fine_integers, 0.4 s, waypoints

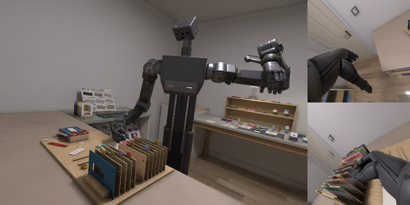R 392 -204 117, 41 90 -18, 91 -42 -1, 8, tips 13 29 105, 20 50 106, 6 49 105, -8 33 55, -18 33 50. L 395 362 419, 0 0 -100, -100 0 0, 81, tips 13 10 103, 18 -89 104, 3 -90 105, -11 -90 102, -24 -88 86. Base. Camera 1102 124 400, -96 -27 -12, -28 95 10
39234,-20402,11746,-16761,-10665,-13947,794,1268,2907,10459,1960,4988,10556,573,4935,10511,-802,3343,5540,-1774,3268,4991,39548,36181,41877,22200,-22198,-3,8060,1264,1036,10330,1773,-8906,10425,335,-8956,10524,-1054,-9011,10210,-2365,-8789,8573,0,0,0

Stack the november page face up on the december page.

40504,-17577,11088,-16795,-10716,-13935,799,1236,2948,10457,1959,4995,10555,572,4966,10464,-808,3375,5469,-1754,3263,4977,39520,36103,41893,22192,-22193,-2,8060,1264,1036,10330,1773,-8906,10425,335,-8956,10524,-1054,-9011,10210,-2365,-8789,8573,-1,7,1
